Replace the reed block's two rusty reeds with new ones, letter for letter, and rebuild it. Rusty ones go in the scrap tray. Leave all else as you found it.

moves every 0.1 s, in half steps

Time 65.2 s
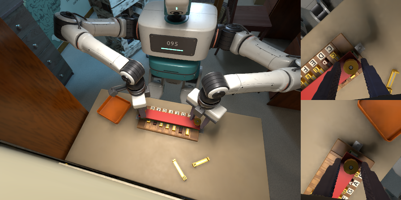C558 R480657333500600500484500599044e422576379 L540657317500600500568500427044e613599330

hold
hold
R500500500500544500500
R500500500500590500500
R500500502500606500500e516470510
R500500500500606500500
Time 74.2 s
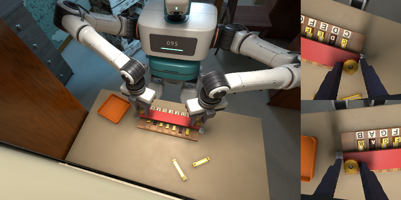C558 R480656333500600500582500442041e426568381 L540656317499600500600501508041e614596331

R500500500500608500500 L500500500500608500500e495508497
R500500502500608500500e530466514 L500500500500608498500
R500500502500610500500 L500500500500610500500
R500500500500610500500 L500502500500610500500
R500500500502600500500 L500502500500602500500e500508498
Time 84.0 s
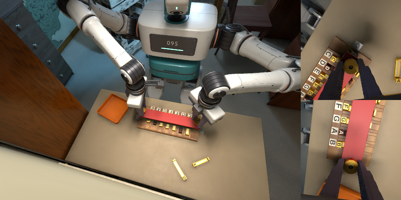C558 R480656333500600500488500401030e434559385 L540656317500600500555501416030e613600330

R500500500500394500500 L500500500500394500500
R500500500500392500500 L500500500500392500500e501484504
R500500500500392500500 L500500500500392500500
R500500500500390500500 L500498500500390500500
R500500500500390500500e480526491 L500498500500390500500
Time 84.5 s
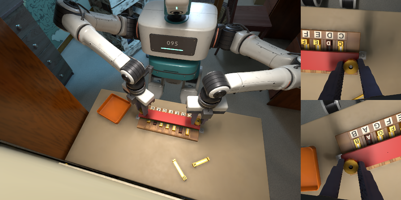C558 R480656333500600500580500439030e426568381 L540656317499600500600501504030e614597330

R500498500500392500500 L500498500500390500500
R500498500500392500500 L500498500500390500500e497482505
R500498500500390500500 L500498500500392500500
R500498500500390500500 L500498500500392500500
R500498500500392500500e489522492 L500498500500390500500
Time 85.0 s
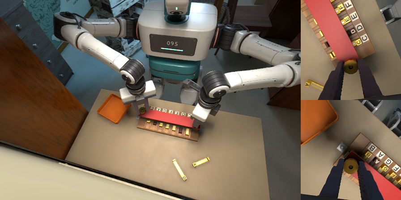C558 R480656333500600500593500537030e422576379 L540656317500600500547501588030e614593331

R500498500500392500500 L500498500500390500500
R500498500500390500500 L500498500500390500500e499480506
R500498500500390500500 L500498500500390500500
R500498500500392500500e493520495 L500498500500392500500
R500498500500390500500 L502498500500392500500
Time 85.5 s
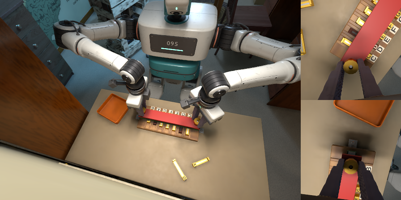C558 R480656333500600500515500599030e419582377 L540656317500600500448500586030e613589333

R500498500500390500500 L502498500500390500500e497480507
R500498500500392500500 L500498500500390500500
R500498500500392500500 L500498500500390500500
R500498500500390500500e499514494 L500496500500390500500
R500496500500390500500 L500496500500392500500
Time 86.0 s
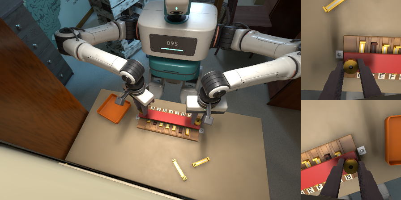C558 R480656333500600500422500563030e417588375 L540656317500600500400500498030e613585334

R500496500500390500500 L500496500500392500500e498476510
R500496500500390500500 L500496500500390500500
R500496500500392500500 L500496500500390500500
R500496500500392500500e499512496 L500496500500390500500
R500496500500390500500 L500496500500390500500
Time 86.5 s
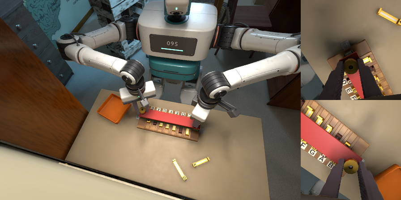C558 R480656333500600500403500475030e417593373 L540656317500600501442501419030e612579337

R500496500500398500500 L500496500500398500500
R500496500500436500500 L500496500500438500500
L500496500500478500500
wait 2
R500496500500500500511 L500496500500500500511
hold
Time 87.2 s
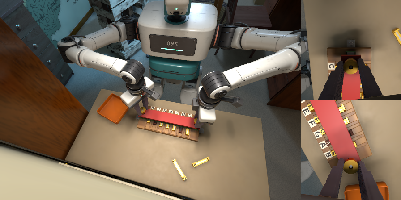C558 R480656333500600500427500432030e417596373 L540656317500600501487501401030e611577338

hold
hold
hold
hold
R500502500500508500500 L500502500500508500500
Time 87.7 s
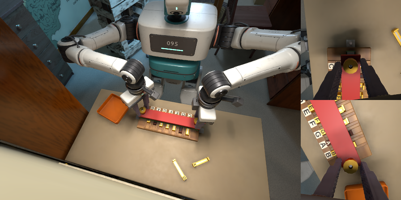C558 R480655333500600500426500433041e417595373 L540655317500600500487500401041e611577338

R500502500500546500500e501488504 L500502500500548500500e502502498
R500500502500586500500 L502500500500588500500
R500500502500606500500 L500500500500606500500
R500502500500610500500 L500502500500608500500
R500500500500608500500e501478508 L500500500500608500500
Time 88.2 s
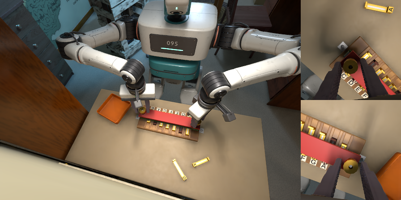C558 R480655333500600500400500502041e417592374 L540655317500600500422500437041e612581336

R500500500500608500500 L502500500500610500500
R500500500500610500500 L500500500500610500500e503514495
R500500500500610498500 L500500500500608500500
R500500500500608498500e503480508 L500500500500608500500
R500500500500608500500 L500500500500610500500
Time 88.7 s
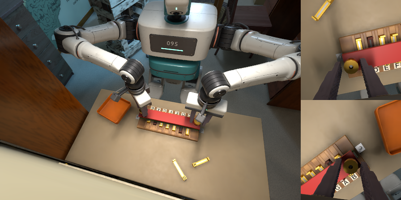C558 R480655333500600500459500591041e418587375 L540655317501600500410500544041e613586334

R500500500500610500500 L500500500500610500500
R500500500500610500500 L500500500500608500500e503512495
R500500500500608500500 L500500500500608500500
R502500500500608500500e509472509 L500502500500610500500
R500500500500610500500 L500502500500610500500
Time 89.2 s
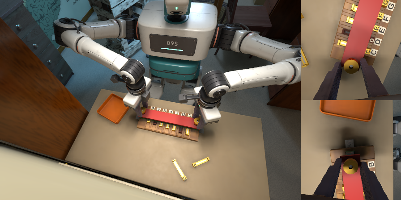C558 R480656333500600500558500581041e420580377 L540656317500600499493501600041e613590332

R500498500500610500500 L500500500502608500500
R500500500500608500500 L500500500502608500500e499510496
R500500500500608500500 L500500500500610500500
R500500500500610500500e514470510 L500500500500610500500
R500500500500610500500 L500502500500608500500
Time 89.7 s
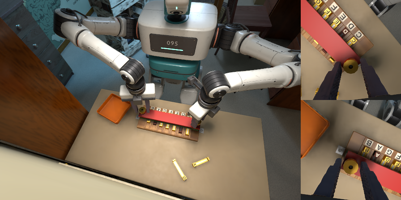C558 R480656333500600500600500491041e423573379 L540656317500600500582500557041e613594331

R500500500500608500500 L500500500500608500500
R500500500500608500500 L500500500500610500500e500510498
R500500500500610502500 L500500500500610500500
R500500500500610502500e526466512 L500500500500610500500
R500500500500608500500 L500500500500608500500
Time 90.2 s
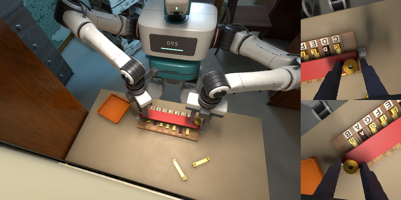C558 R480656333500600500542500409041e428566382 L540656317500600500591500458041e613598330

R500500500500608500500 L500500500500608500500
R500500500500608500500 L500500500500610500500e498506498
R500500500500602500500 L500500500500602500500
R500500500500564500500 L500500500500562500500
L500500500500522500500
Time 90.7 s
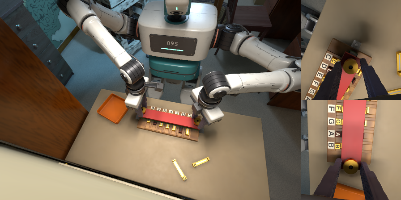C558 R480656333500600500464500407041e435559385 L540656317500600501533501406041e613600329

R500500500
hold
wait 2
R500500500500500500460 L500500500500500500460
hold
hold
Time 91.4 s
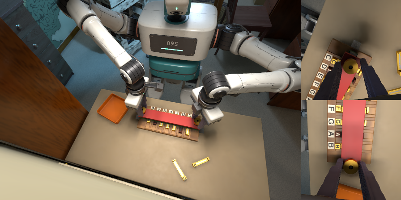C558 R480656333500600500465500406031e435559385 L540656317500600501533501405032e613600329

hold
hold
hold
R500500500500476500500 L500500500500474500500
R500500500500432500500 L500500500500430500500
R500500500500400500500e476522490 L500500500500402500500
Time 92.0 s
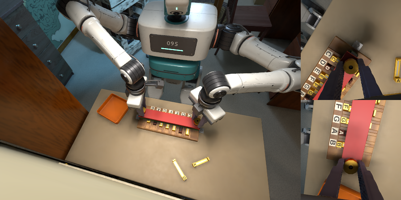C558 R480656333500600500488500401030e433561384 L540656317500600501555501416030e613600330

R500498500500392500500 L500500500500392500500
R500498500500392500500 L500500500500390500500e501484504
R500498500500390500500 L500500498500392498500
R500498500500390500500 L500500498500392500500
R500498500500392500500 L500500498500390500500e501486504
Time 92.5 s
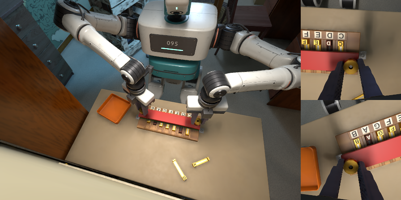C558 R480656333499600500579501439030e426569381 L540656317499600500600501504030e614597330

R500498500500392500500 L500500498500390498500
R500498500500390500500 L500500498500390500500
R500498500500390500500e485524494 L502500500500390500500e499484504
R500498500500392500500 L502498500500390500500
R500498500500392500500 L502498500500392500500
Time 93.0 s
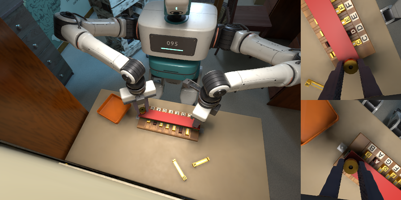C558 R480656333499600500593501537030e421577378 L540656317500600500547501588030e614593332

R500498500500390500500e489522494 L502498500500392500500
R500498500500390500500 L502498500500390500500
R500498500500390500500 L502498500500390500500e497480507
R500498500500390500500 L502498500500390500500
R500496500500392500500e493518495 L502498500500390500500
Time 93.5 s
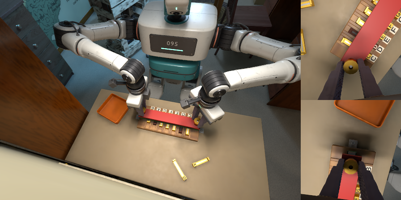C558 R480656333500600499525501597030e419584376 L540656317500600499457500590030e613589333

R500496500500392500500 L502498500500392500500
R500496500500390500500 L502498500500392500500
R500496500500390500500e497516494 L502498500500390500500e497480509
R500496500500392500500 L502498500500390500500
R500496500500392500500 L500498500500390500500
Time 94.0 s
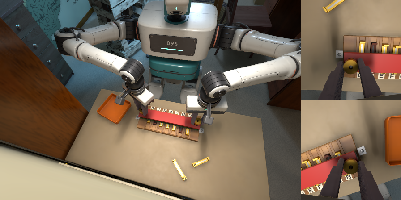C558 R480655333501600500422501563030e417589375 L540655317500600500400500498030e613584335

R500496500500390500500 L500498500500390500500
R500496500500390500500e501512494 L500496500500392500500e498476510
R500496500500390500500 L500496500500392500500
R500496500500390500500 L500496500500390500500
R500496500500392500500 L500496500500390500500
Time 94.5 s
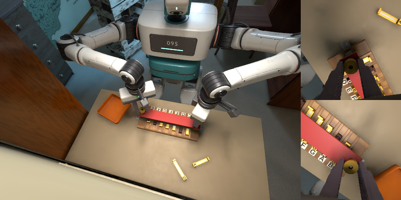C558 R480655333501600500406501465030e417594373 L540655317500600501451501413030e612579337

R500496500500416500500 L500496500498416500500
R500496500500460500500e502496500 L500496500500460500500
R500496500500490500500 L500496500500490500500
hold
hold
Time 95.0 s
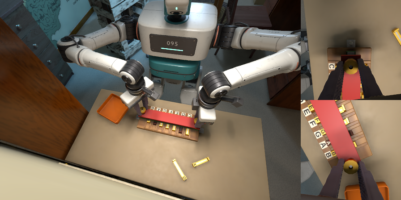C558 R480655333501600501426501432030e417595373 L540655317500600501487501401030e611577338

R500496500500500500510 L500496500500500500510
hold
hold
hold
hold
hold
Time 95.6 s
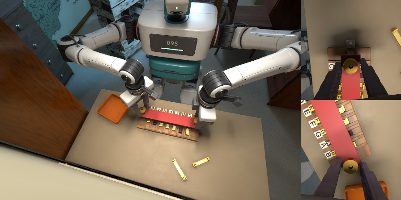C558 R480655333501600500426501432040e417595373 L540655317500600500487500401040e611577338

R500502502500524502500 L500502500500526500500e500500500
R500500502500568502500 L500502500500570500500
R500500500500600500500 L500500500500598500500
R500502500500608500500 L502500500500606500500
R500500500500608500500e501482506 L500500500500610500500
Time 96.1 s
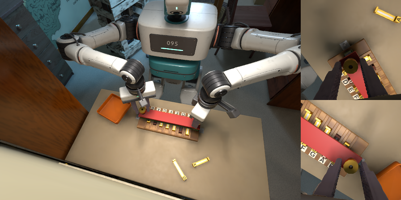C558 R480655333500600500400500491040e417593373 L540655317500600500430500429040e612580336

R500498500500610500500 L500502500500610500500
R500500500500610500500 L500500500500608500500e503514495
R500502500500610500500 L500500500500608500500
R500500500500608500500e503478508 L500500500500610500500
R500500500500608500500 L500500500500610500500
